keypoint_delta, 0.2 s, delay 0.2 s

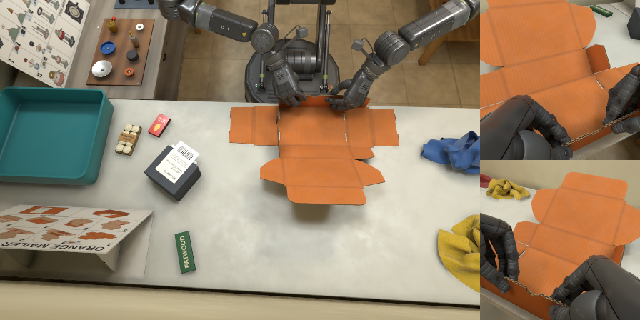R 159 883 572, 51 86 3, 6 0 -100, 0, tips 16 41 124, 22 53 126, 3 52 124, -12 50 122, -28 49 110. L 248 887 566, -53 80 28, 15 -24 96, 0, tips 16 -39 124, 21 -51 125, 5 -52 125, -12 -52 121, -27 -50 108. Base. Camera 1709, -4 93 38, 100 4 0

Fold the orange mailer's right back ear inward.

R501500500500501502500501502t505537478i496474487m501492496r501493496l500500500 L501499499501499506500501498t500502500i500498500m500498500r500498500l500498500 B500500500
